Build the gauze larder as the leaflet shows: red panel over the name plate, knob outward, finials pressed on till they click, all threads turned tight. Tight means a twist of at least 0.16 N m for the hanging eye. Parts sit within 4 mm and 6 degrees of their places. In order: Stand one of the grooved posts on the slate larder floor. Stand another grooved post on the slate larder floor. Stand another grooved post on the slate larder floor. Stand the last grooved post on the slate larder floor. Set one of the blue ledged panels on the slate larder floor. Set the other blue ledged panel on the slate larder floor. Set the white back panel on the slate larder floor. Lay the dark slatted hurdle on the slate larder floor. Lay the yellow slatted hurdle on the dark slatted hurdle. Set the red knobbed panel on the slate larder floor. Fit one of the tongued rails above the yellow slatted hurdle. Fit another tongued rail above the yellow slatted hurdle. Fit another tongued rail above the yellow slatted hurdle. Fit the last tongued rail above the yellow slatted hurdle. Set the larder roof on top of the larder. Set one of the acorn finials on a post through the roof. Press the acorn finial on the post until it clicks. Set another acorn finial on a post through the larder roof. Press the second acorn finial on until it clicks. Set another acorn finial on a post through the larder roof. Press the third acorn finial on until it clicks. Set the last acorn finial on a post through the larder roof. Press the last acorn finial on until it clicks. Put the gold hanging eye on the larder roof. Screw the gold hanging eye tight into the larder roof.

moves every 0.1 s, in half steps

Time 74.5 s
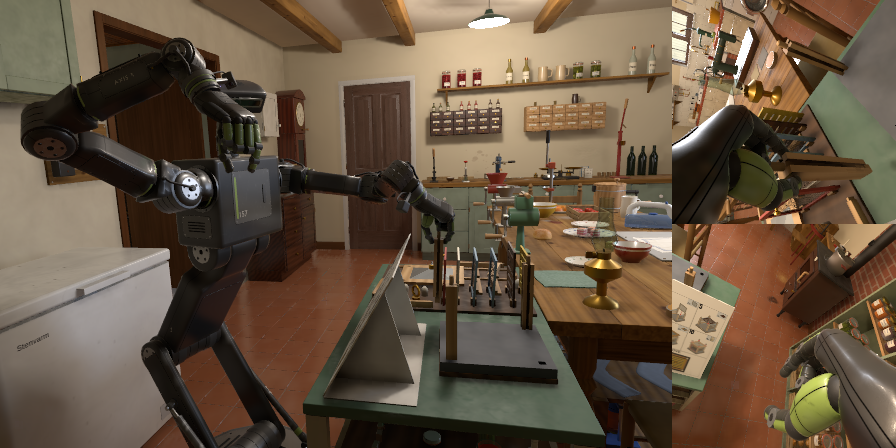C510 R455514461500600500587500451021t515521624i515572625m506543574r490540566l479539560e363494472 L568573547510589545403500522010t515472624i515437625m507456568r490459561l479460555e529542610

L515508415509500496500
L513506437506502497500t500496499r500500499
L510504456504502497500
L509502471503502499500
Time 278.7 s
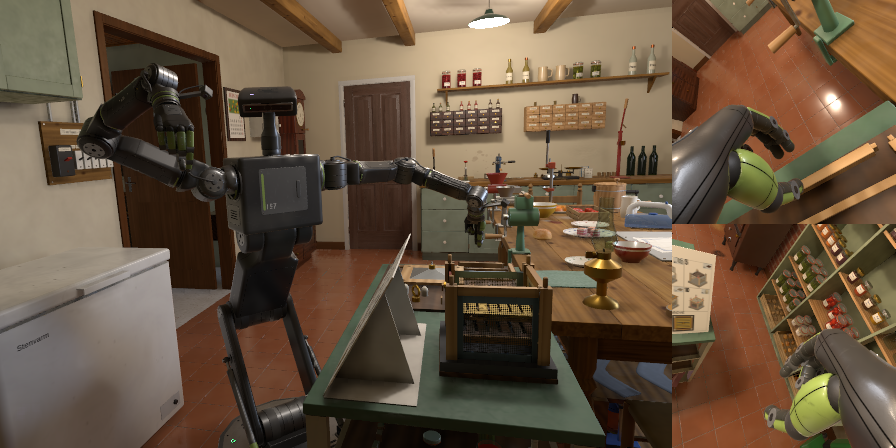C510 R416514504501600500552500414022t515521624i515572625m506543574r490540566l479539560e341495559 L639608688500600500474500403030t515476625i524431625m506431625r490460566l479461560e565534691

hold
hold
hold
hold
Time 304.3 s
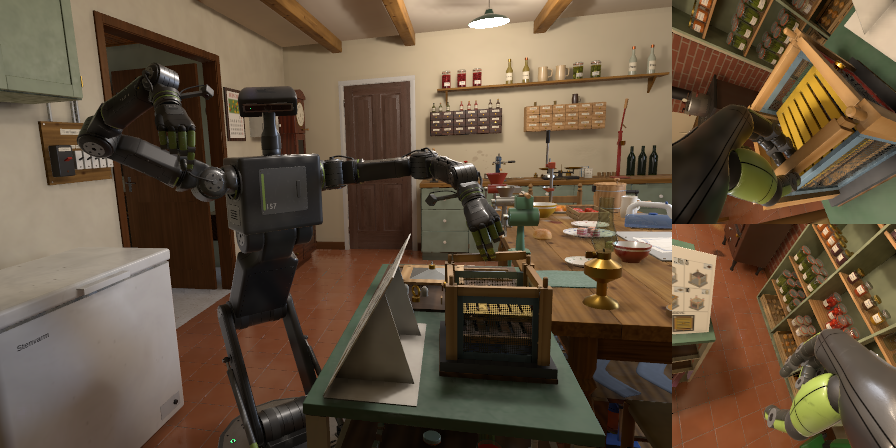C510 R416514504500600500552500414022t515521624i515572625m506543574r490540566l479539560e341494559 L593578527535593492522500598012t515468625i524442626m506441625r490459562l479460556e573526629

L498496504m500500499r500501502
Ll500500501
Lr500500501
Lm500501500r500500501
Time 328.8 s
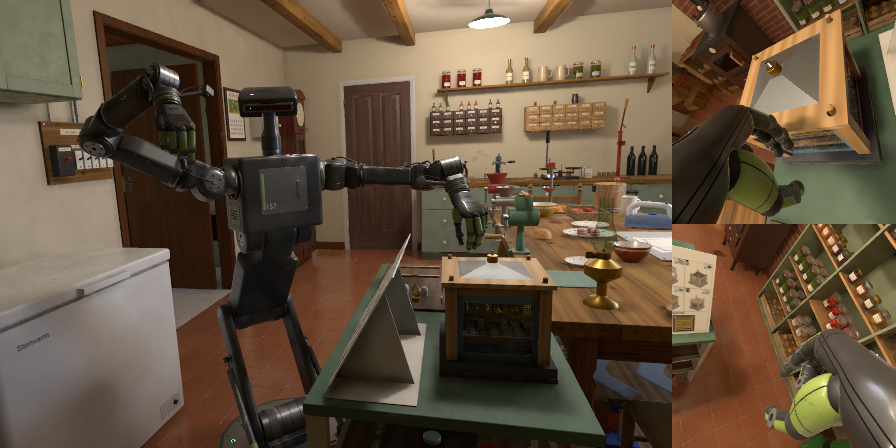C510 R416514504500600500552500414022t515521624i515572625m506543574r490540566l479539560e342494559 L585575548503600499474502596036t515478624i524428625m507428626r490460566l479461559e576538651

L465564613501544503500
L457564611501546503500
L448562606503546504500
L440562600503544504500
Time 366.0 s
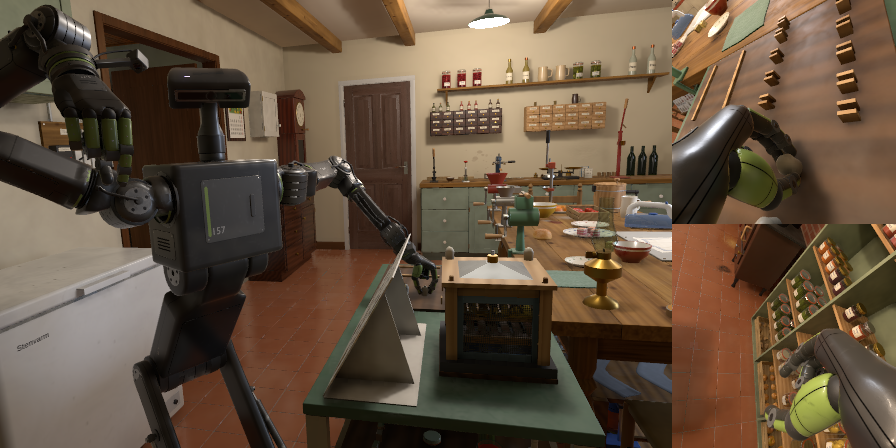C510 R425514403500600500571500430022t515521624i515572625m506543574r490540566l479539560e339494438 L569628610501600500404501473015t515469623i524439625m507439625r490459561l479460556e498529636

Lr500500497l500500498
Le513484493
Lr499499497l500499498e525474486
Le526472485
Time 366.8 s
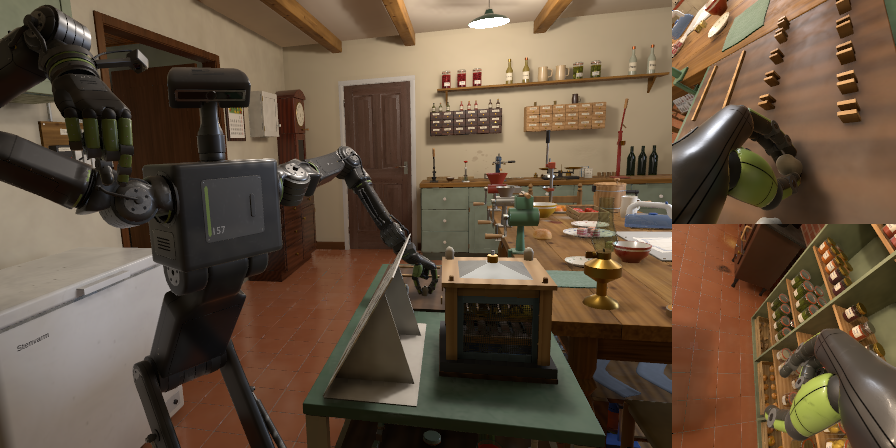C510 R425514403500600500571500430022t515521624i515572625m506543574r490540566l479539560e339494438 L569629610500600500404500473015t515469624i524439625m506439625r490458557l478459551e506521631

Lt500491498r500499499e519484485
Le519486485
Le516484486
hold
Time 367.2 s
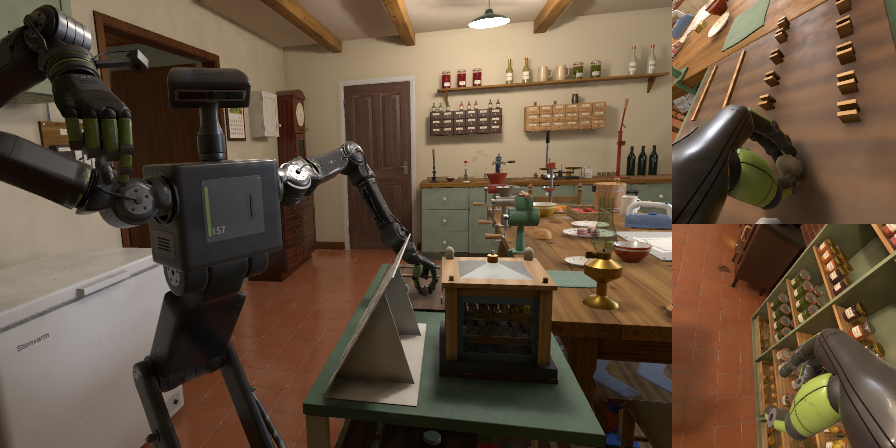C510 R425514403500600500571500430022t515521624i515572625m506543574r490540566l479539560e339494438 L569629610500600500404500473015t515469624i524439625m506439625r490457556l478459551e510518628

hold
hold
hold
hold
Le495506504
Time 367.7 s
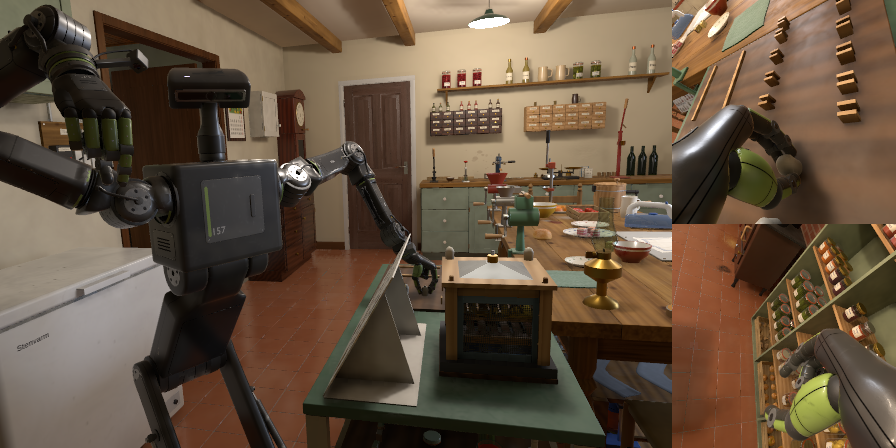C510 R425514403500600500571500430022t515521624i515572625m506543574r490540566l479539560e339494438 L569629610500600500404500473015t515469624i524439625m506439625r490457556l478459551e510518628

Le487512511
Le484514514
Le484514512
Le484516512
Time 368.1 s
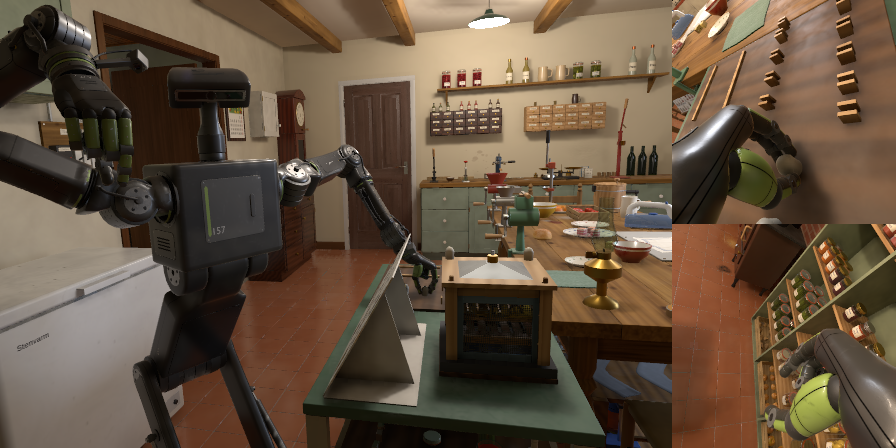C510 R425514403500600500571500430022t515521624i515572625m506543574r490540566l479539560e339494438 L569629610500600500404500473015t515469624i524439625m506439625r490457556l478459551e507520631

Le478518516
L501494498e479516514
L499476497e478498511
L498450499e475476509
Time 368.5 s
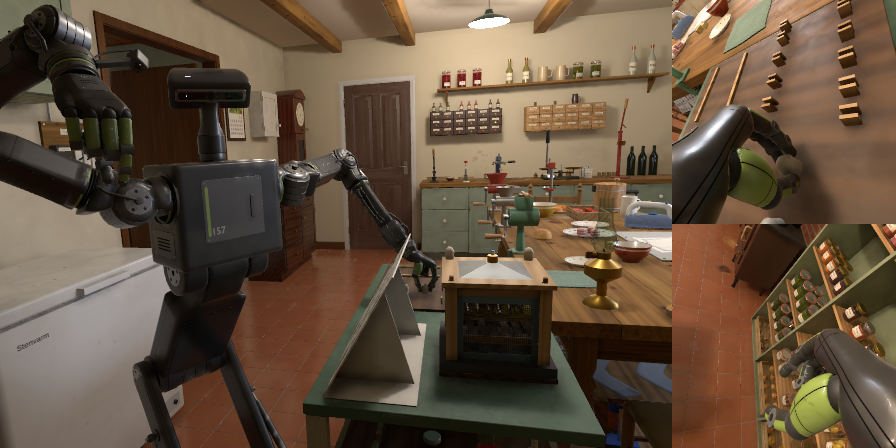C510 R425514403500600500571500430022t515521624i515572625m506543574r490540566l479539560e339494438 L569625610501600500404501473015t515469624i524439625m506439625r490457556l478459551e503522633

L498428499e468460508
L498412499e460452508
L501392498
L502374496
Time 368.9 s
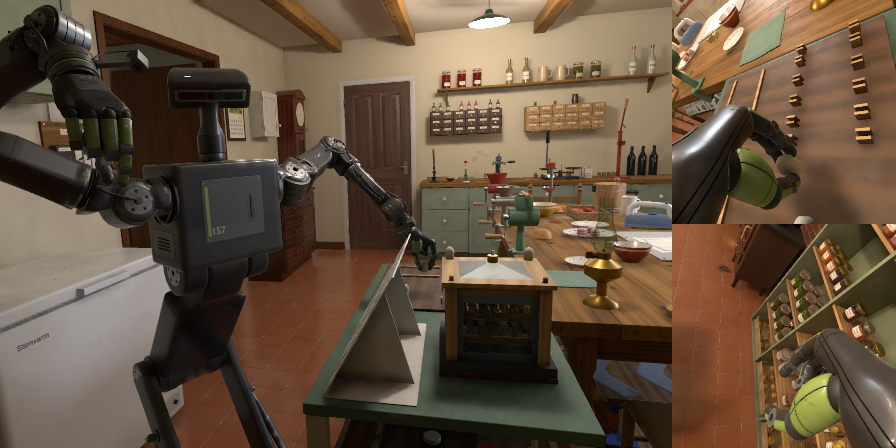C510 R425514403500600500571500430022t515521624i515572625m506543574r490540566l479539560e339494438 L569608610501600500404501473015t515469624i524439625m506439625r490457556l478459551e494512635

L504370484
L509376466499504502500
L518394437499508502500
L525416411500510500500e519490490
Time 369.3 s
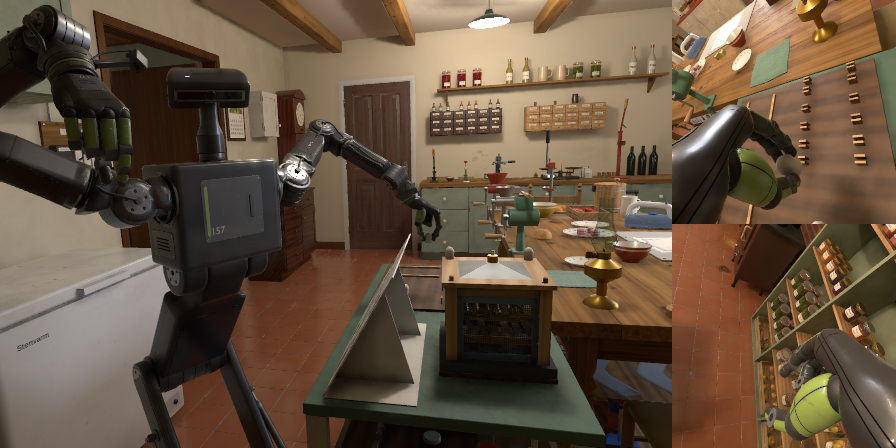C510 R424514403500600500571500430022t515521624i515572625m506543574r490540566l479539560e339494438 L572580600500600500403500477015t514469624i524439625m506439625r490457556l478459551e488498632

L531444390500512500500
L535466378500512500500
L537480375500512500500
L538484373500514500500
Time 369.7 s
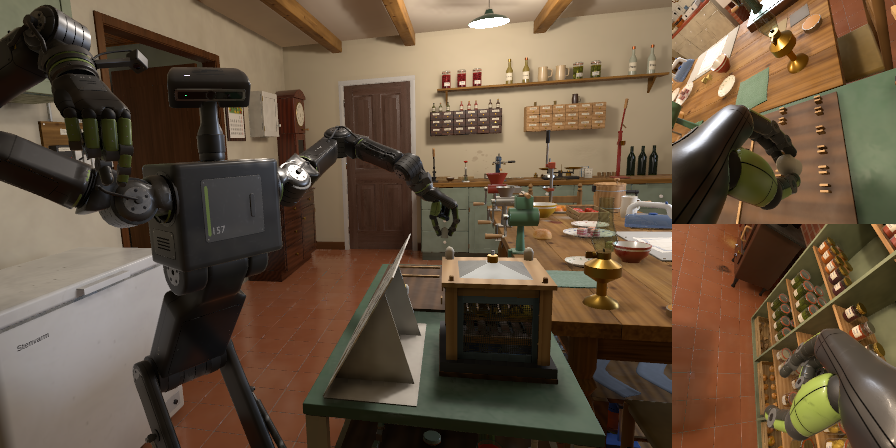C510 R425514403500600500571500430022t515521624i515572625m506543574r490540566l479539560e339494438 L578573578500600501401500485015t514469624i524439625m506439625r490457556l478459551e502504628

L536484372500514500500
L534484371500514500500
L533486382498512499500m500503499
L532486388498512499500e589648414
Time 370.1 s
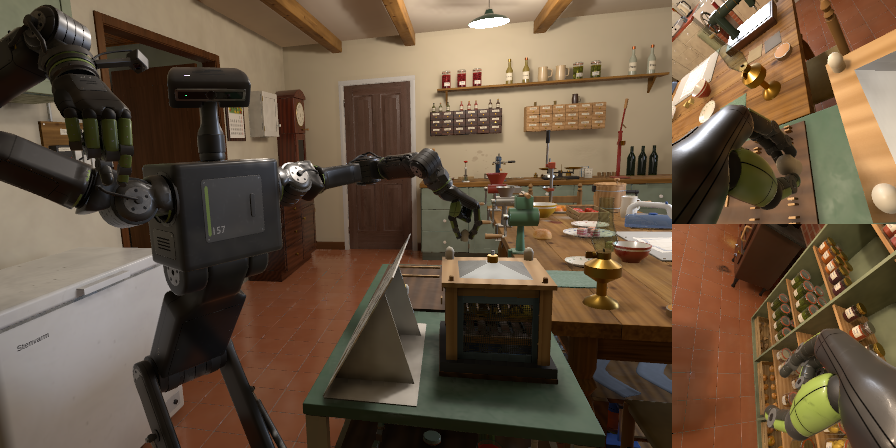C510 R425514403500600500571500430022t515521624i515572625m506543574r490540566l479539560e339494438 L585570552500600500400500495015t514469624i524439625m506439625r490457556l478459551e524528618

L531486385498512499500e578626387
L533480375501514498500e570590367
L532484372501514498500e557554367
L533482370499514497500
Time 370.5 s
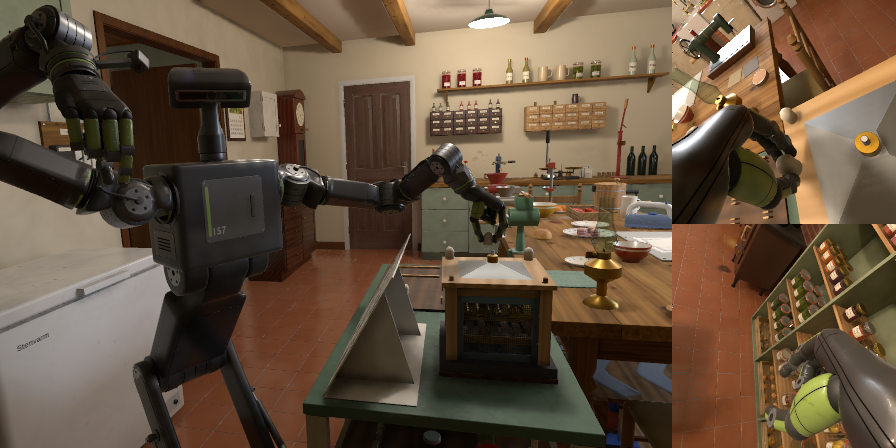C510 R425514402500600500571500430022t515521624i515572625m506543574r490540566l479539560e339494438 L593567522499600500400499505015t514469624i524439625m506439625r490457556l478459551e539549592

L533480375499512497500
L533482373499514497500
L534482376499514497500
L534484376499514497500
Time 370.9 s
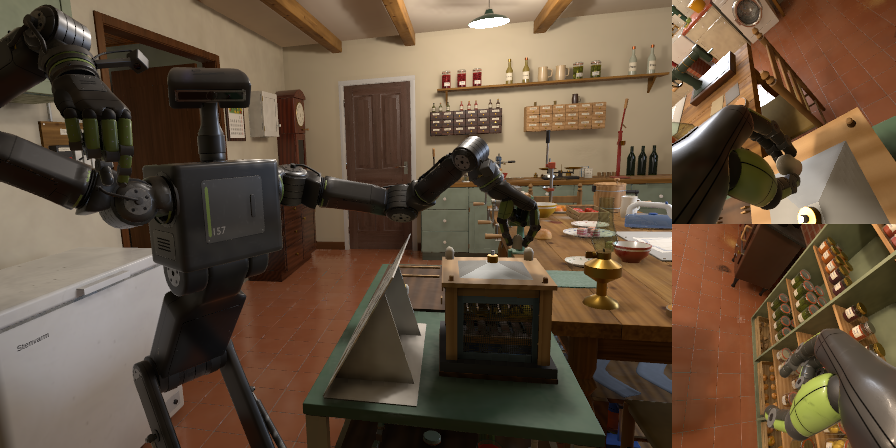C510 R425514402500600500571500430022t515521624i515572625m506543574r490540566l479539560e339494438 L601564495499600500401499515015t514469624i524439625m506439625r490457556l478459551e544549564

L532494384499512497500
L529512398499510497500
L521532430499508497500
L511544470
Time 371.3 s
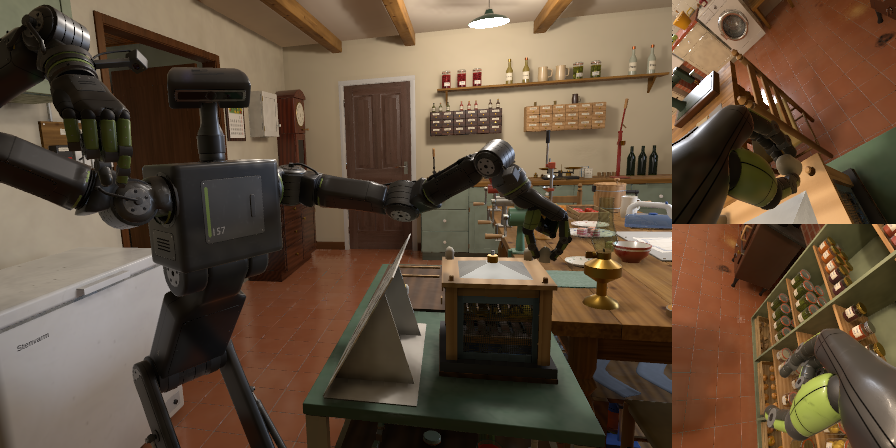C510 R425514402500600500571500430022t515521624i515572625m506543574r490540566l479539560e339494438 L605566476499600501402499522015t514469624i524439625m506439625r490457556l478459551e542544542

L506536497
hold
hold
L499498502498500499500
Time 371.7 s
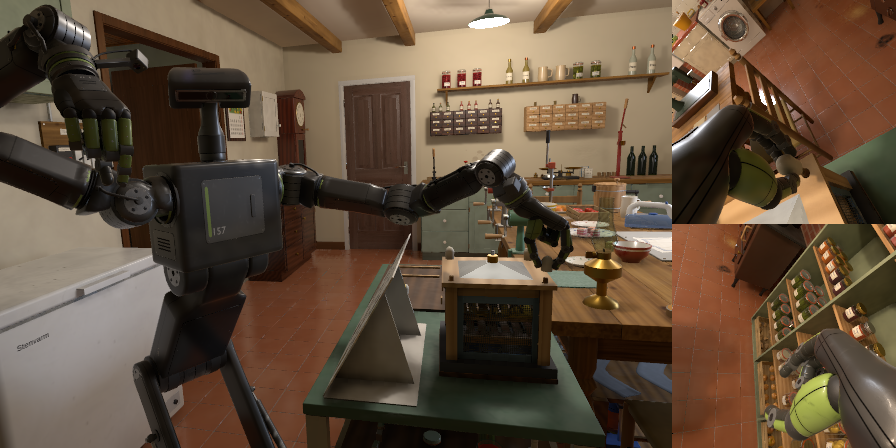C510 R425514403500600500571500430022t515521624i515572625m506543574r490540566l479539560e339494438 L606571476500600501402500522015t514469624i524439625m506439625r490457556l478459551e542547542

hold
hold
L498506504496500498500
L494516506491500495500
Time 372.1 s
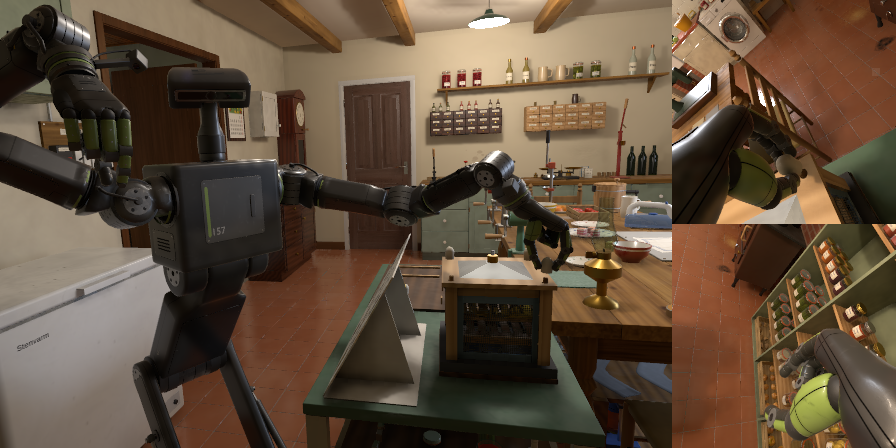C510 R425514402500600500571500430022t515521624i515572625m506543574r490540566l479539560e339494438 L606572475501600499403502522015t514469624i524439625m506439625r490457556l478459551e542548543

L494520506491500495500
L497516505
L499512502
L499512502
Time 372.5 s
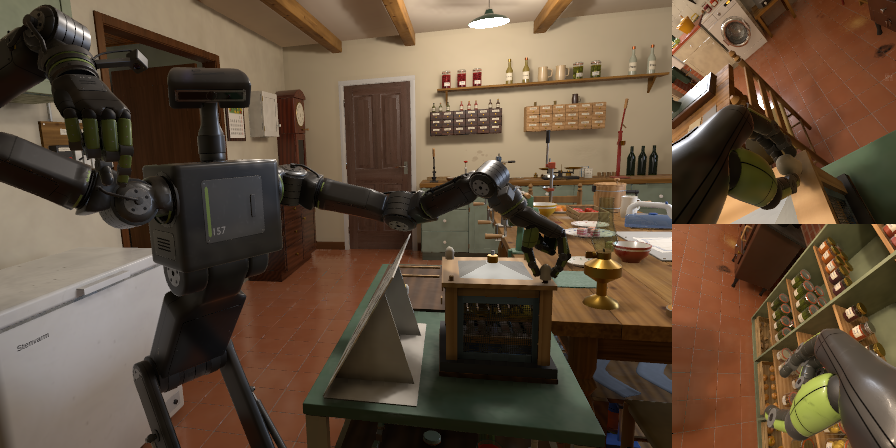C510 R425514402500600500571500430022t515521624i515572625m506543574r490540566l479539560e339494438 L605576476503600495403504522015t514469624i524439625m506439625r490457556l478459551e542552547

L499510502
L499504502
hold
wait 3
L498498504
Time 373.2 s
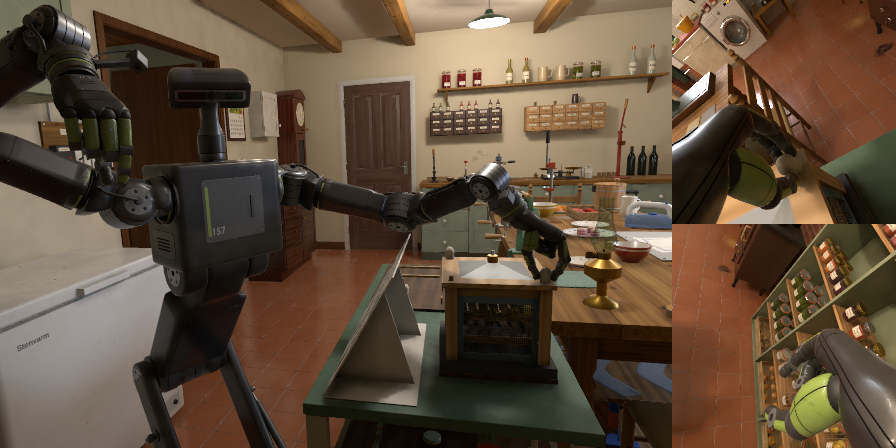C510 R425514402500600500571500430022t515521624i515572625m506543574r490540566l479539560e339494438 L605577476503600496403504522015t514469624i524439625m506439625r490457556l478459551e542552547

L497498505
hold
hold
Lt501491497i499506498
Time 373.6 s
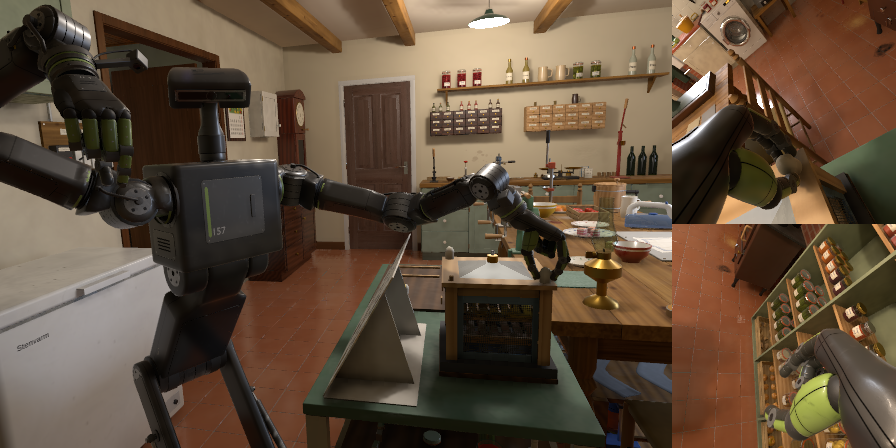C510 R425514402500600500571500430022t515521624i515572625m506543574r490540566l479539560e339494438 L605577476503600496403504522015t514469624i524439625m506439625r490457556l478459551e542553547

Le503492504
Le507480508
Le509472514
Le509470514
